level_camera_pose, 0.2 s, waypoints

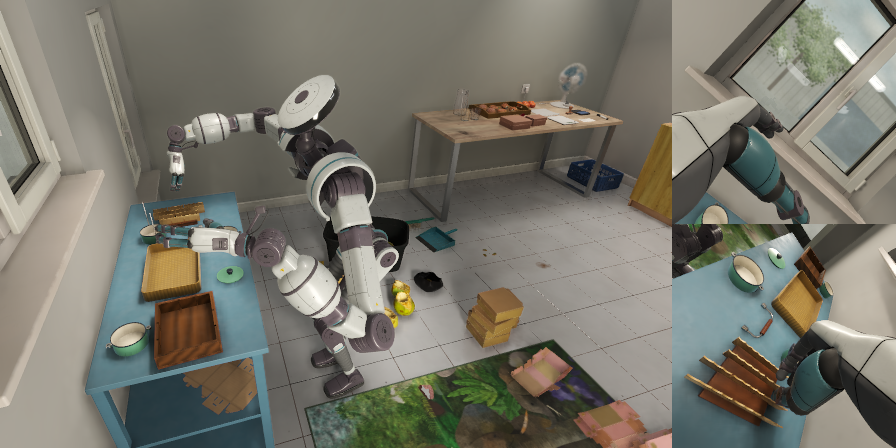R -796 899 1813, -32 95 5, 29 15 -95, 12, tips 21 42 153, 30 74 155, 6 75 154. L -420 603 960, -77 10 63, 64 24 73, 119, tips 21 14 152, 30 -130 154, 6 -130 154. Base. Camera 1078, 0 52 85, 100 -1 0
R301725703468595505529515405012t500500500i500500500m500500500 L395651490423510563564524573119t500500500i500500500m500500500 B500500500

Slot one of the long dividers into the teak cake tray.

R301725703468595506530516406012
